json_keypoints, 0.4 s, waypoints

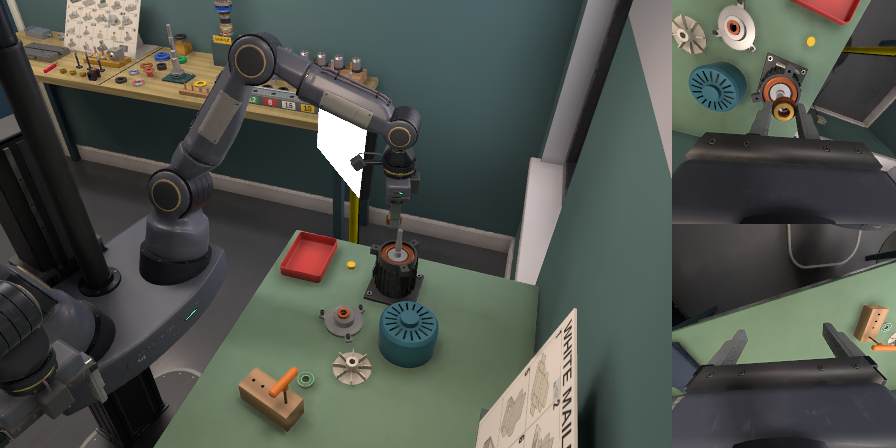R 318 -289 1082, 0 0 -100, 0 100 0, 110. L 478 425 1039, 0 0 -100, -47 89 0, 34. Camera 841 -414 1751, -41 66 -63, 85 52 0
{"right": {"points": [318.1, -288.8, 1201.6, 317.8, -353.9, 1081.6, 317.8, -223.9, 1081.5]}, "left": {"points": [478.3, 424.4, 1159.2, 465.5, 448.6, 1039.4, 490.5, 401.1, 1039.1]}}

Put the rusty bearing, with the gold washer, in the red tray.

{"right": {"points": [317.6, -288.9, 1201.8, 317.4, -353.9, 1081.8, 317.5, -223.9, 1081.8]}, "left": {"points": [343.3, 409.6, 1084.0, 338.0, 419.0, 964.0, 347.6, 400.8, 963.9]}}
